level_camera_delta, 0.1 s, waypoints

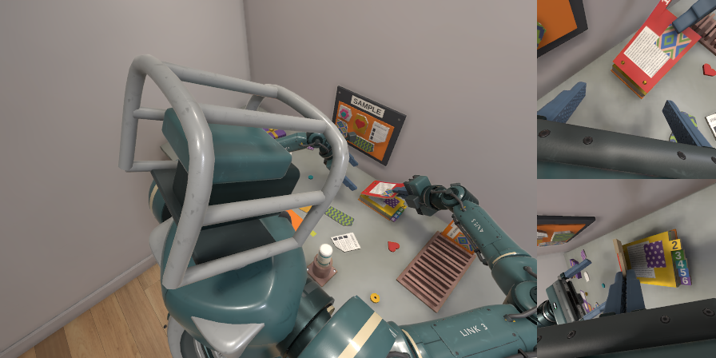R 392 672 547, -27 66 70, 46 73 -50, 4. L 273 690 647, 68 71 -18, -25 0 -97, 110. Base. Camera 774, -3 73 68, 100 4 0

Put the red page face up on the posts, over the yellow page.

R505510495499499502496 L500499499500501499500 B500500500
